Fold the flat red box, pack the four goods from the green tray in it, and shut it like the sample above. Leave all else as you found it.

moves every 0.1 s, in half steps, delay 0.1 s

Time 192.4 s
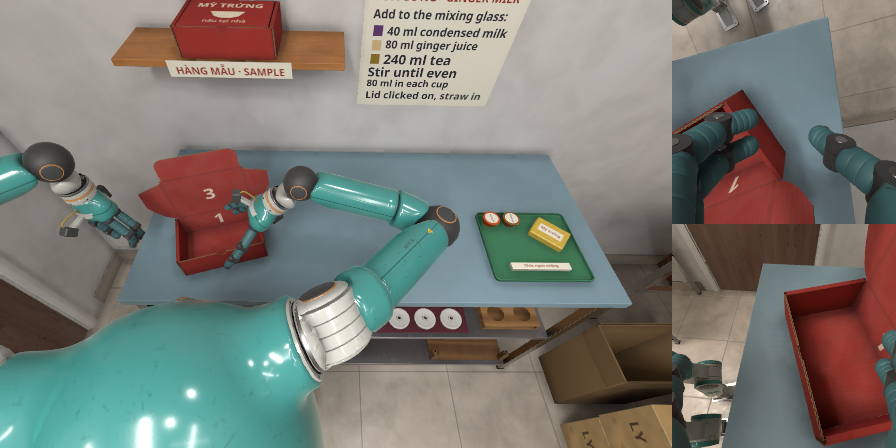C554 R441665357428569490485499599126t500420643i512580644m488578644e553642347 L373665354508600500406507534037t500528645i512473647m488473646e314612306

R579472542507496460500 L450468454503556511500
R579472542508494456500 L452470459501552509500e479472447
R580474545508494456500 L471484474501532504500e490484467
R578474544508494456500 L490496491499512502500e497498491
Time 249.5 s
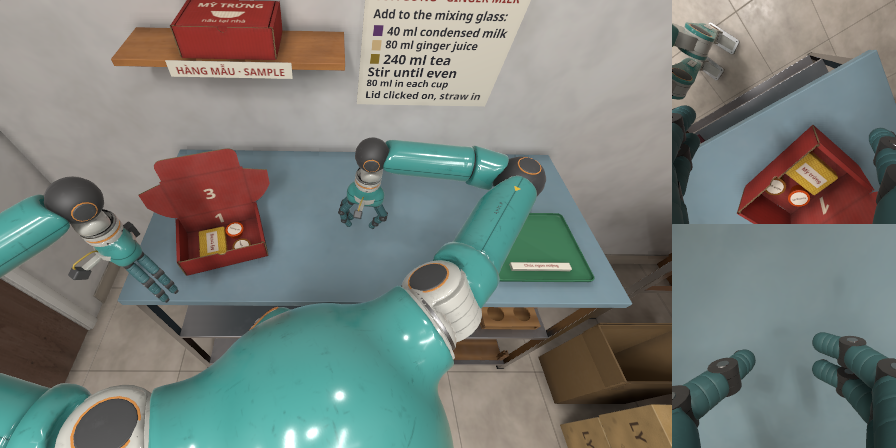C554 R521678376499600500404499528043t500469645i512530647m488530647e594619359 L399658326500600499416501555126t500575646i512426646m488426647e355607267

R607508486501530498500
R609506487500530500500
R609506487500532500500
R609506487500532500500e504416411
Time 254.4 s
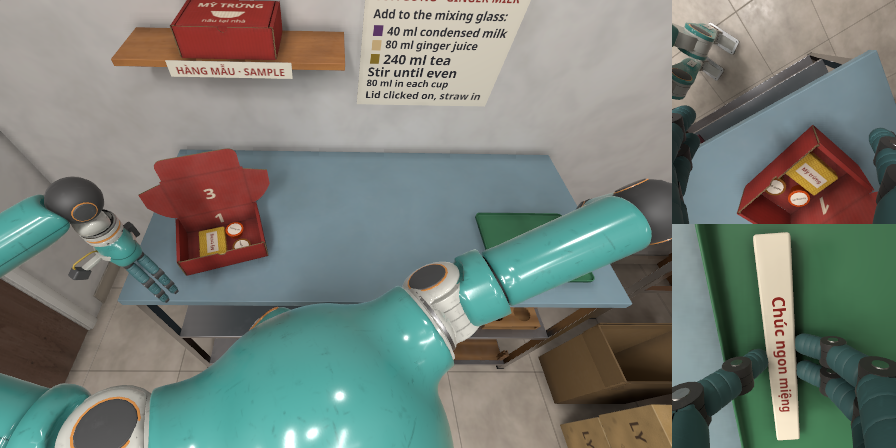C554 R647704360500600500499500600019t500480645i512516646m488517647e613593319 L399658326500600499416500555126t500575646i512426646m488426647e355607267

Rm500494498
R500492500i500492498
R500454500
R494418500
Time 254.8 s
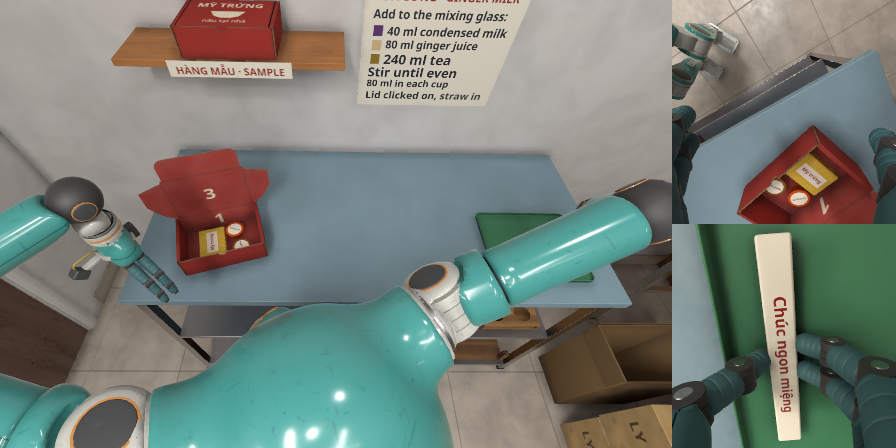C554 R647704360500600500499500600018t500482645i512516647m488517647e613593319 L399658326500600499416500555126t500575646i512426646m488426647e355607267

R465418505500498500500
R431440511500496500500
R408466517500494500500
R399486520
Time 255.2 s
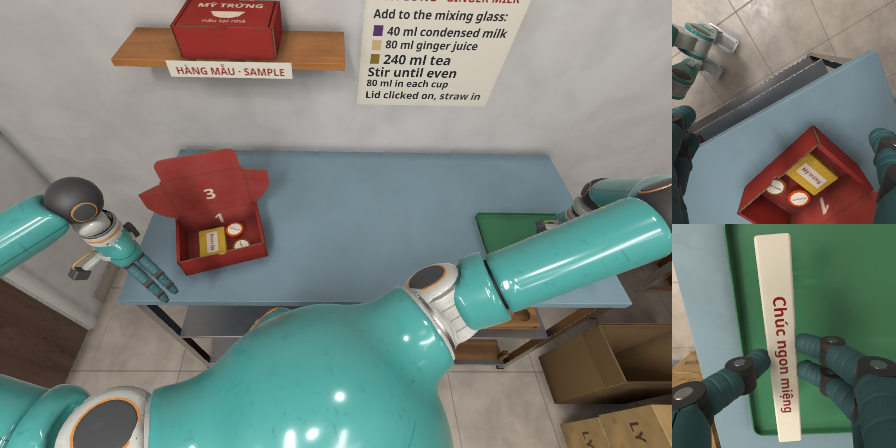C554 R639688361500600500498500600017t500482645i512516647m488517647e609583310 L399658326500600499416500555126t500575646i512426646m488426647e355607267

R395494519499496502500
R395494519499494502500
R393492518499494502500
R393492518499496502500
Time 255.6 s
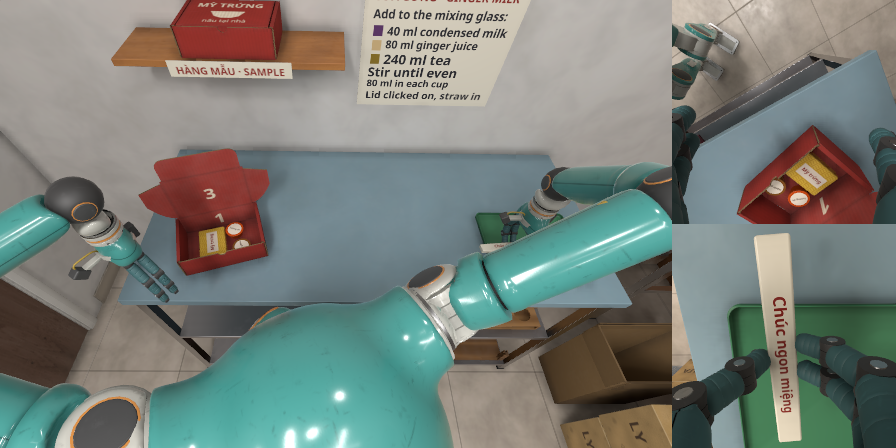C554 R616685365500600500494500600017t500482645i512516647m488517647e605577310 L399658326500600499416500554126t500575646i512426646m488426647e355607267

R395494519499496502500
R395494519499494502500
R395494519
R395494519502496501500
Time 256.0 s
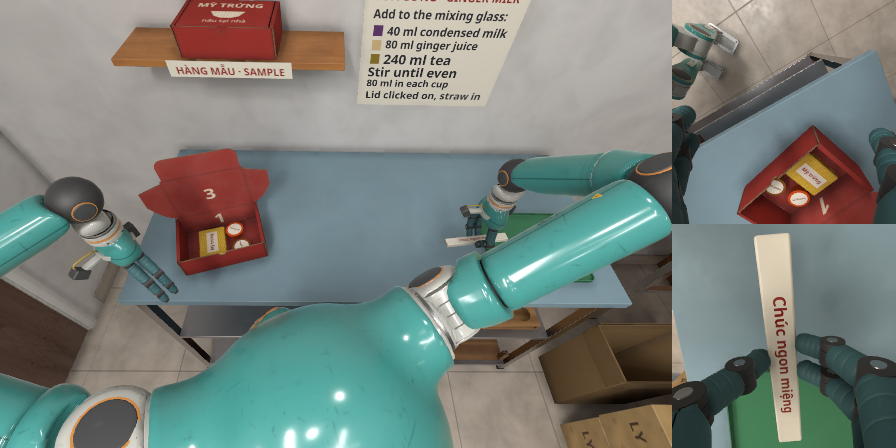C554 R593684369500600499489501599017t500482645i512516647m488517647e603576314 L399658326500600499416500555126t500575646i512426646m488426647e355607267

R393494520502494501500
R393492520499494502500
R393492518499496502500
R393494518499496502500
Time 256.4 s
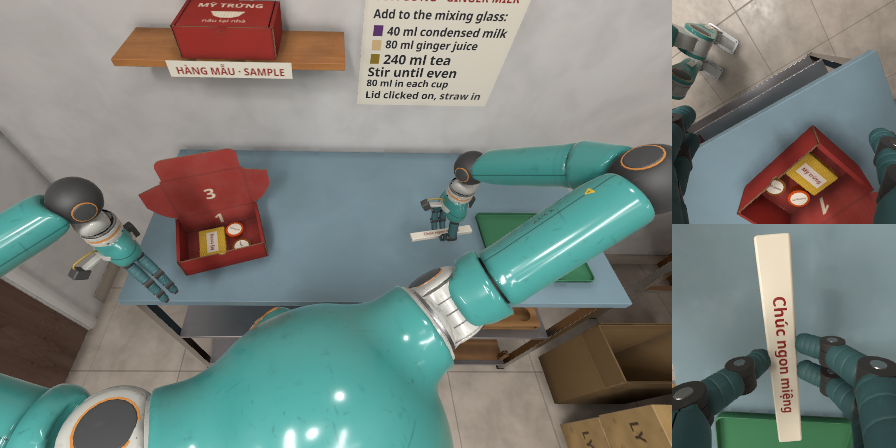C554 R569682373500600500485500599017t500482645i512516647m488517647e604580323 L399658326500600499416500555126t500575646i512426646m488426647e355607267

R395494519499496502500
R395492519499496502500
R395492519500496500500e491636594
R393494518500494500500e464632598 Le500502500
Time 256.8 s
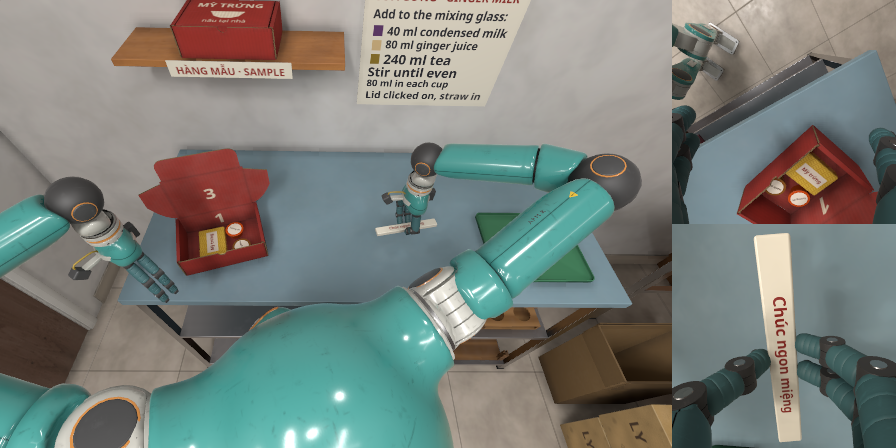C554 R546681377500600500482500598017t500482645i512516647m488517647e606600339 L399658326500600499416500555126t500575646i512426646m488426647e355607267

R391494517500494500500
R393494518500496500500
R394496516500494500500
R394494516500494500500
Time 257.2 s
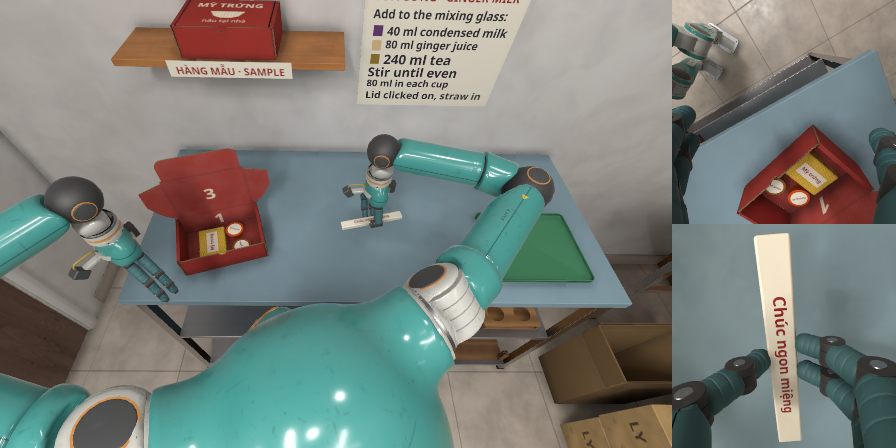C554 R522679381500600500478500598017t500482645i512516647m488517647e594626360 L399658326500600499416500555126t500575646i512426646m488426647e355607267

R394494516500494500500
R396494517500494500500e400512550
R395492519e402494542
R395492519501496503500e401496533
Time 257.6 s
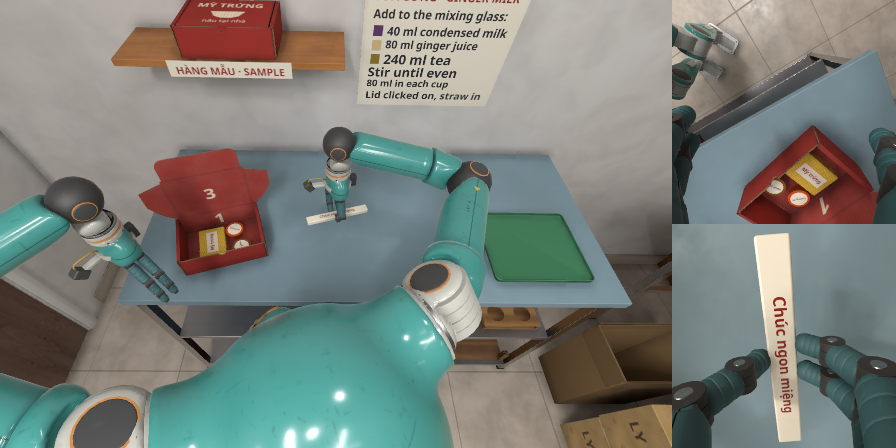C554 R499678385501600500474501597017t500482645i512516647m488517647e571634373 L399659326500600499416500555126t500575646i512426646m488426647e355607267

R394494510501494503500e400498524
R394496502e401484519
R396498491e402480510
R396500483
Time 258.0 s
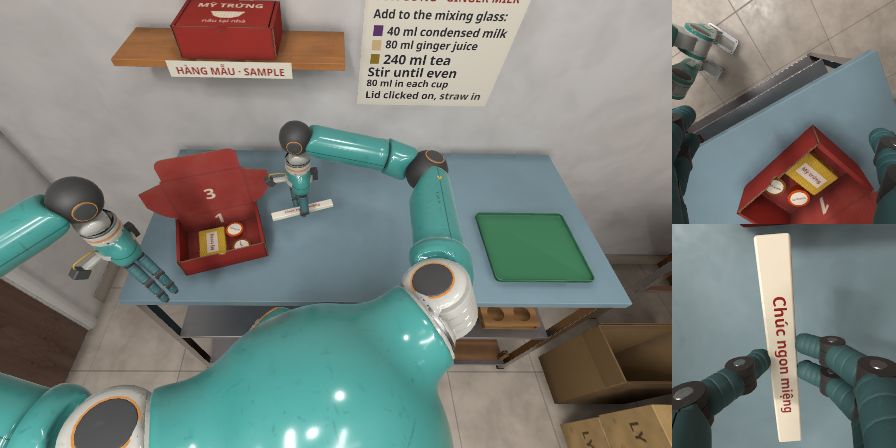C554 R475676387500600500471500596017t500482645i512516647m488517647e548631379 L399658326500600499416500555126t500575646i512426646m488426647e355607267

R395500481
R395500481
R394500483
R396500485
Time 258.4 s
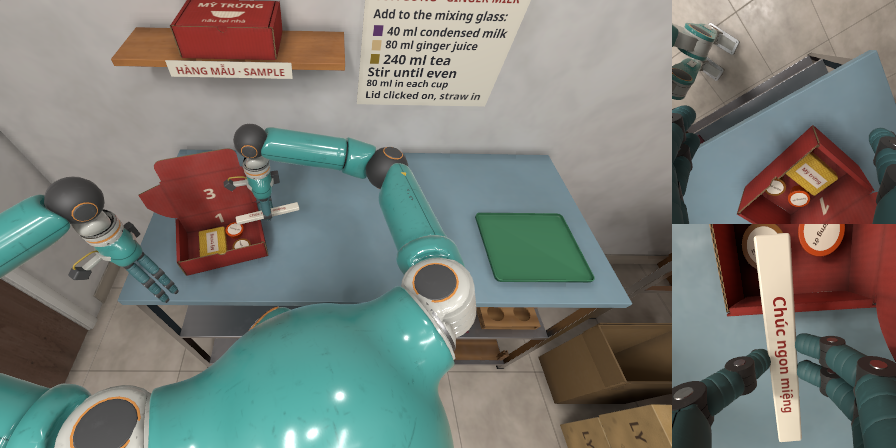C554 R452676383500600500471500596017t500482645i512516647m488517647e525630378 L399659326500600499416501555126t500575646i512426646m488426647e355607267

R396502485
R399506486
R413528489
R435552494
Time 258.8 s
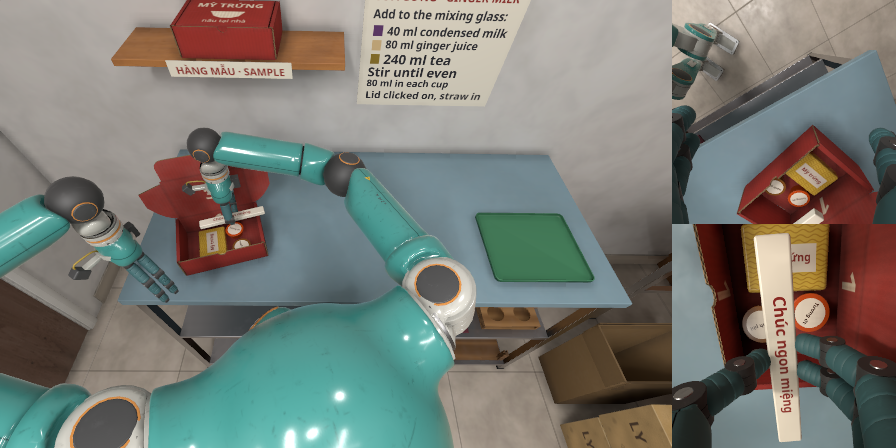C554 R429677379500600500471500596017t500482645i512516647m488517647e502629370 L399658326500600499416500555126t500575646i512426646m488426647e355607267

R465562497
R489560501e492524493
R502558501e503528499
R502556501e501534496
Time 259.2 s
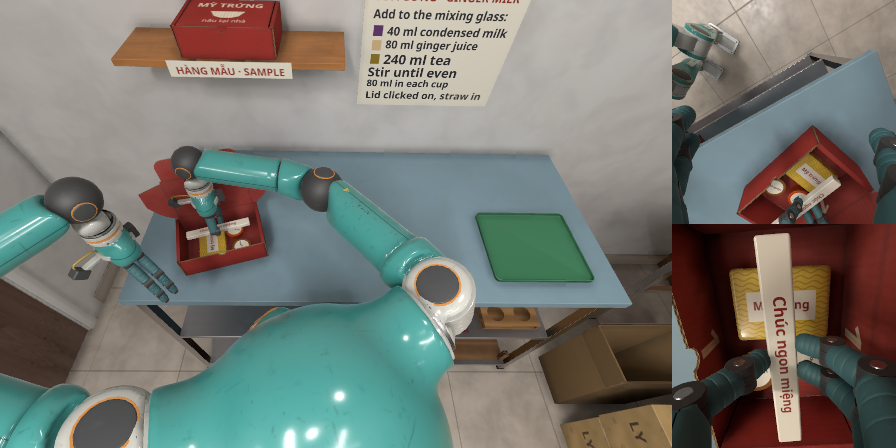C554 R420689378500600500471500596017t500482645i512516647m488517647e493633363 L399659326500600499416500555126t500575646i512426646m488426647e355607267

R500542500e501526496
R500528500e499518497
R500512500
hold
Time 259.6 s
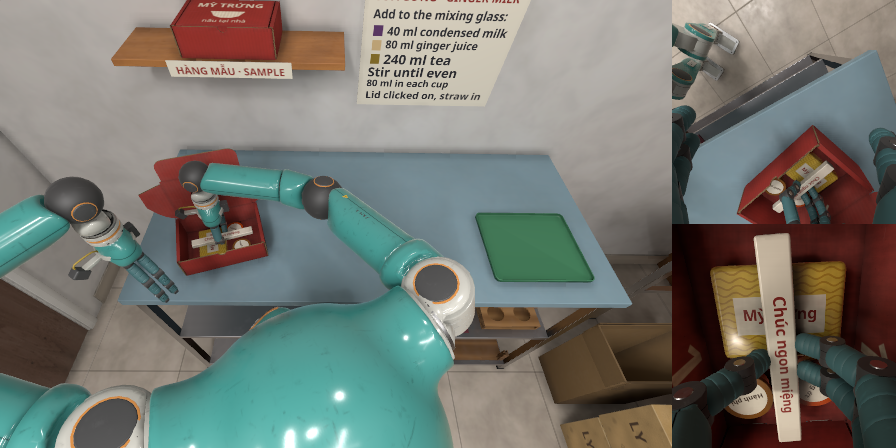C554 R420699378499600500471500596017t500482645i512516647m488517647e493639363 L399658326500600499416500555126t500575646i512426646m488426647e355607267

hold
hold
R502502501
R504504501
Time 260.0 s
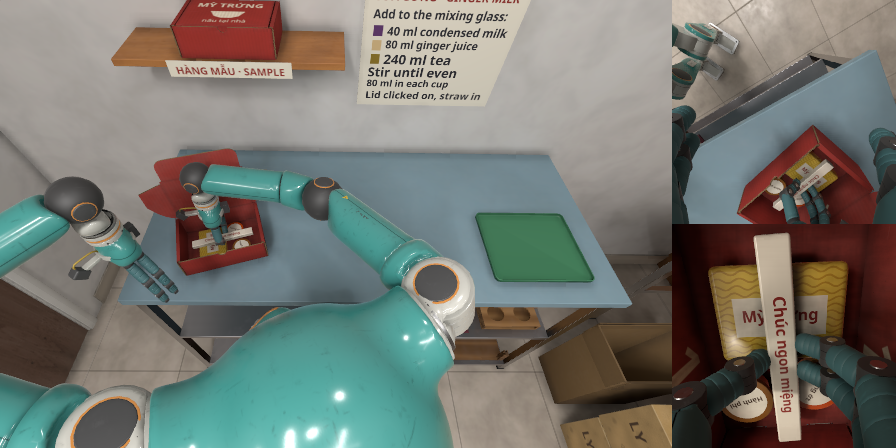C554 R420699378499600500471500596017t500482645i512516647m488517647e493639363 L399658326500600499416500555126t500575646i512426646m488426647e355607267

hold
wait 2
Rt500504499i500496499m500497499
Rt500501500i500500501m500500501
Rt500499500i500502500m500502500
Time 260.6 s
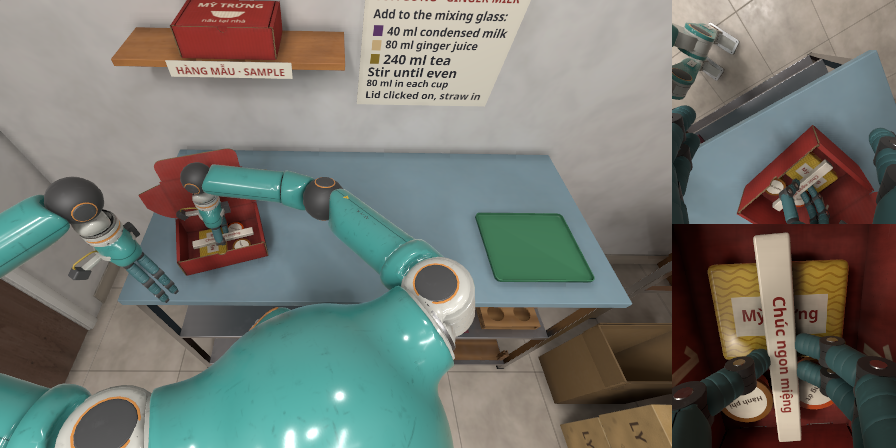C554 R420699379499600500471500596018t500481645i512516647m488516647e494639363 L399658326500600499416500554126t500575646i512426646m488426647e355607267

Rt500497500i500503500m500503500
Rt500496500i500504500m500504500
Rt500495500i500508500m500506500
Rt500494500m500506500
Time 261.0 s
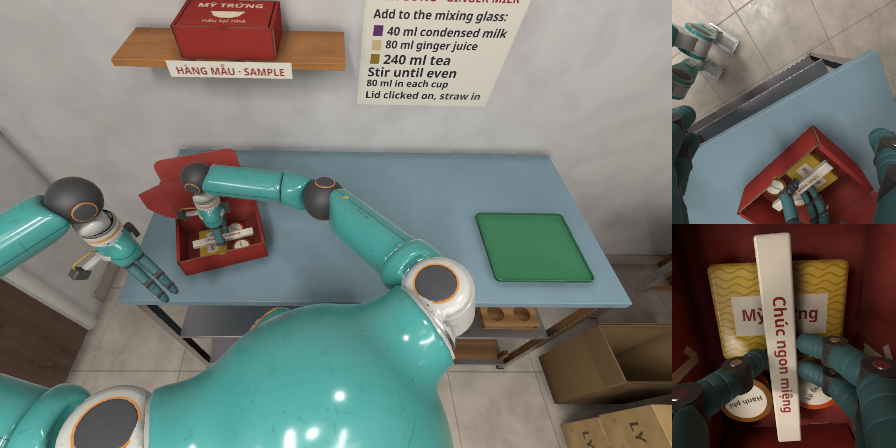C554 R420699379499600500471500596023t500479645i512518647m488519646e494639363 L399659326500600499416501555126t500575646i512426646m488426647e355607267

Rt500495500i500507499m500506500
Rt500496500i500505499m500505500
Rt500497500
Ri500499500
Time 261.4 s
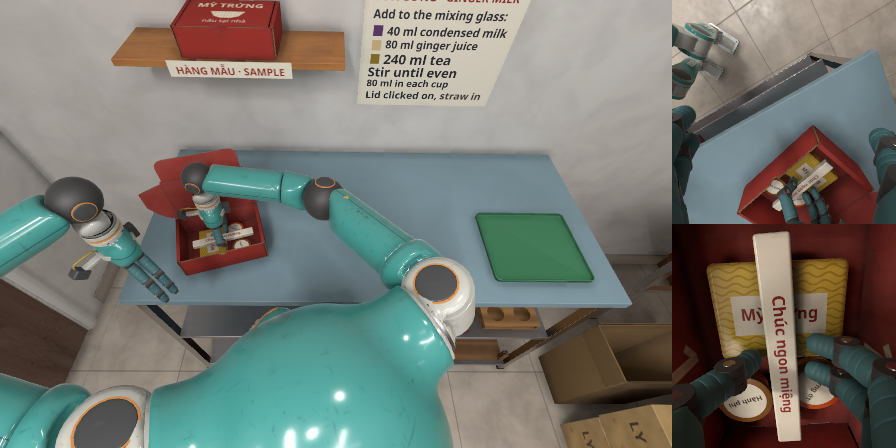C554 R420699379499600500471500596034t500474645i512525646m488524646e494639363 L399658326500600499416500555126t500575646i512426646m488426647e355607267

hold
R500502500m500501501
Ri500498500
Rt500500501
R500478500m500500501
R500434500
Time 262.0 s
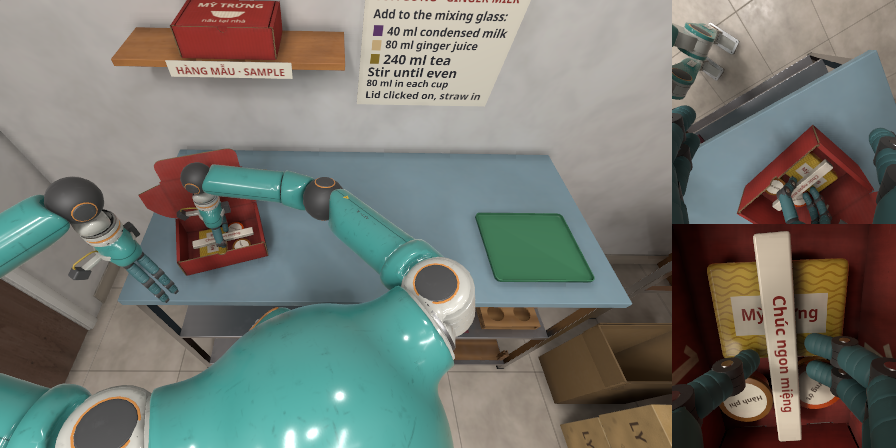C554 R421699378500600500471500596035t500473646i512523646m488525647e494639363 L399658326500600499416500555126t500575646i512426646m488426647e355607267

R507402498t500503500m500498500
R521396492
R542408488
R563422487e560468536
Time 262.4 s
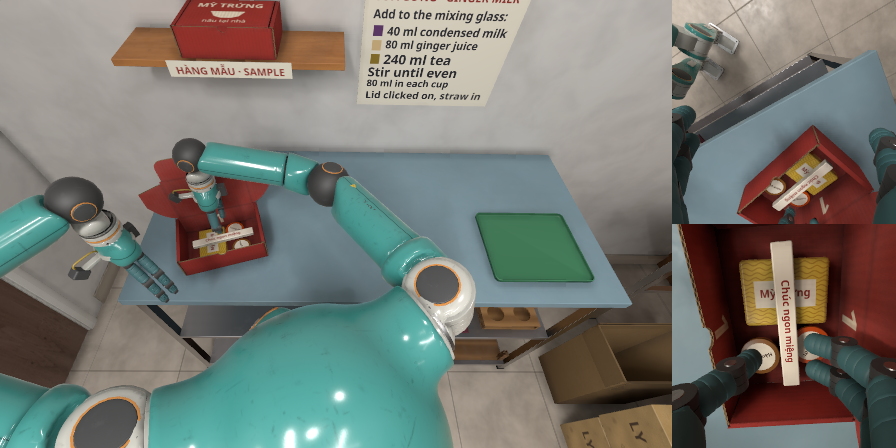C554 R424679377499600500471499596032t500475646i512523646m488524647e496631366 L399658326500600499416500555126t500575646i512426646m488426647e355607267

R579432483e574462539
R583436483e581444537
R573446484e571444527
R555460486e550464514
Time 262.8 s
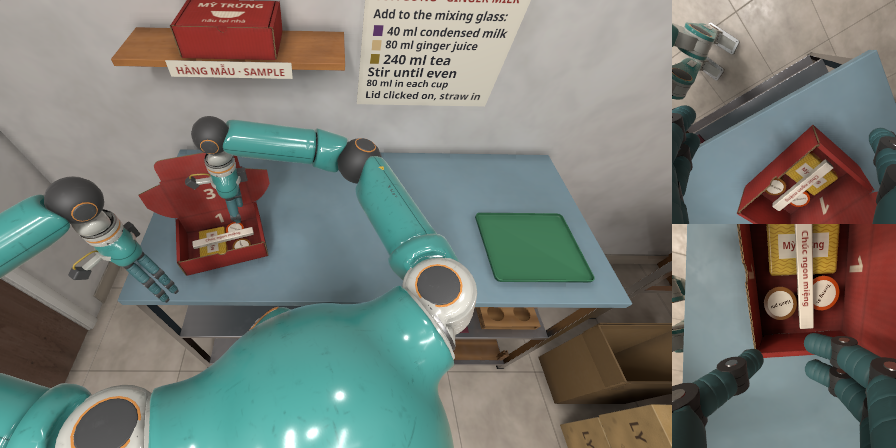C554 R441664374499600501471499596031t500475646i512523646m488524647e512622375 L399659326500600499416501555126t500575646i512426646m488426647e355607267

R532476491e527484507
Re508494502
R503502499
hold
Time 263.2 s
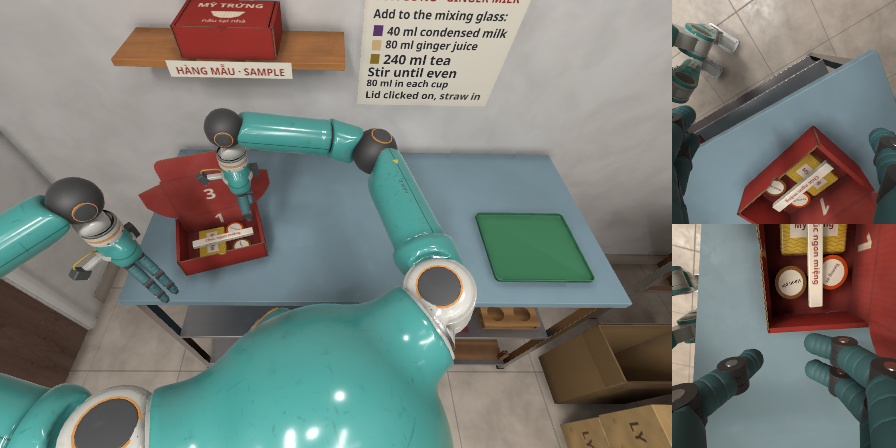C554 R447660373499600500471500596031t500475646i512523646m488524647e520617377 L399659326500600499416501555126t500575646i512426646m488426647e355607267

hold
B500502499
B500506497
B499513493
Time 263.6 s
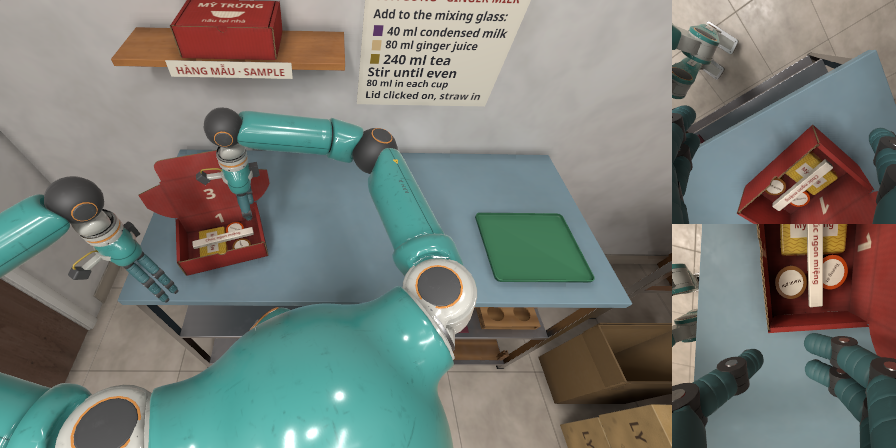C554 R447659373499600500471500596031t500475646i512523646m488524647e520617377 L399658326500600499416500555126t500575646i512426646m488426647e355607267

B498520489
B498525486
B498529484
B498532483
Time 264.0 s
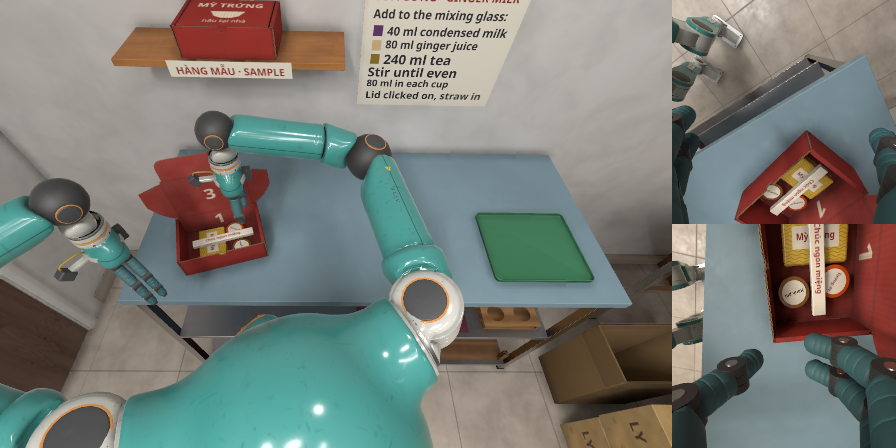C554 R442659370499600500475500597031t500475646i512523646m488524647e516617372 L393658325500600499418500558126t500575646i512426646m488426647e348607268

B498534483
B498533483
B498530483
B498527485
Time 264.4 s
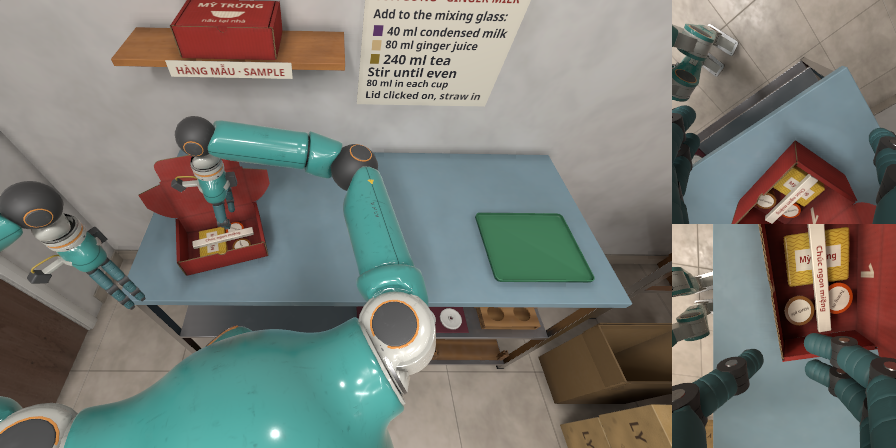C554 R435659365500600500480500598031t500475646i512523646m488524647e509617364 L383659323500600499421501562126t500575646i512426646m488426647e336607269

B498523487
B499517490
B500511494
hold
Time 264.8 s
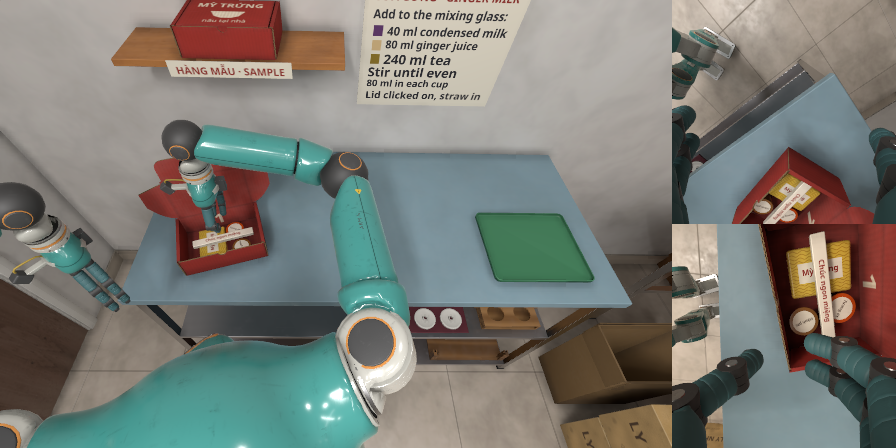C554 R430659363500600500484500599031t500475646i512523646m488524647e504617358 L378659323500600499424501565126t500575646i512426646m488426647e327607270

hold
hold
hold
hold
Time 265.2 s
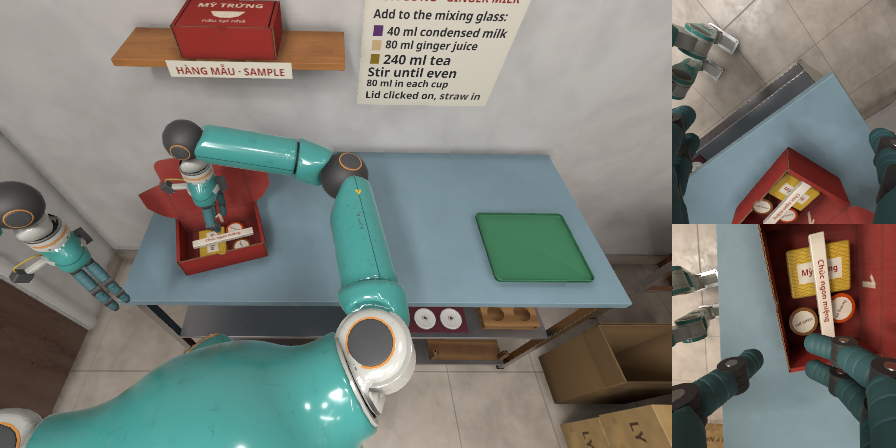C554 R431659363499600500484500599031t500475646i512523646m488524647e503617358 L378658323500600499424500565126t500575646i512426646m488426647e326607270

hold
hold
hold
R518490508500472500500t500496500i500504501m500504500e519484500 L498496518503504497500t500491500i500509500m500508500
R538482519500442500500e535472501 L496492539504508493500t500488500i500512500m500512500
